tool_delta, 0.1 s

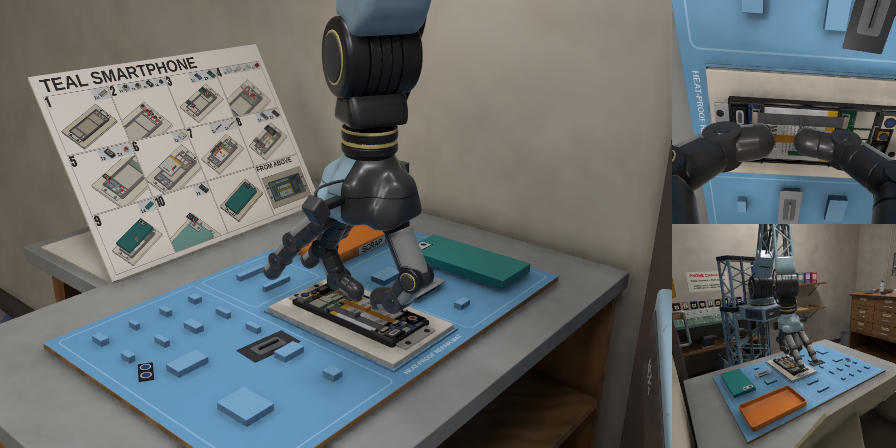R 35 393 757, 0 100 0, -75 0 66, 14, tips 0 -19 158, 30 123 157, 0 18 160, -30 119 162. Camera 1308, 0 37 93, 100 0 0

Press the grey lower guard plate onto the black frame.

R500500500500500500501t500500500i500501499m500501501r500506495
